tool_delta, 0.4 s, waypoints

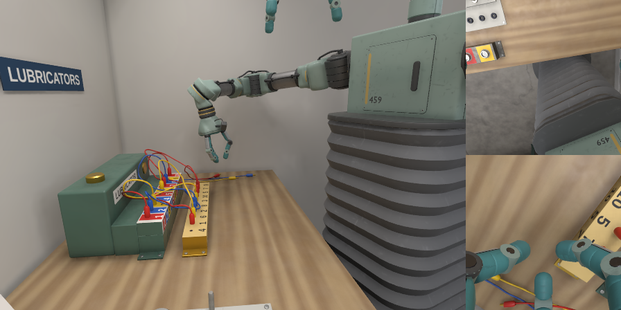R -58 230 942, 21 98 1, -97 21 -8, 29, tips 0 -23 147, 19 11 147, -20 11 147. L 117 -135 557, 0 100 0, -40 0 91, 142, tips 0 82 147, 71 -41 147, -71 -41 147. Base. Camera 384, -1 23 97, 100 3 0

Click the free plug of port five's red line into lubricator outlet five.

R390531500532481451501t500500500i500500500m500500500 L501501501500500500500 B500500500
